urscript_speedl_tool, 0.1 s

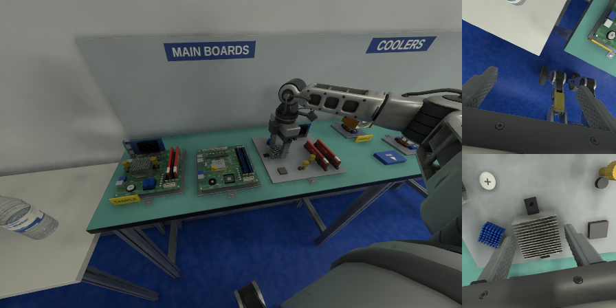R 174 373 440, 0 100 0, 25 0 -97, 69. L -447 172 120, 0 100 0, 92 0 39, 110. Base. Camera 407, 0 68 74, 100 0 0

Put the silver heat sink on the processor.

speedl(in_tool([0.000, 0.002, 0.025, 0.00, 0.00, 0.00]), a=5) # right
rq_move(96) # right
speedl(in_tool([0.000, 0.000, 0.000, 0.00, 0.00, 0.00]), a=5) # left
rq_move(0) # left
set_base([0.000, 0.000, 0.00])
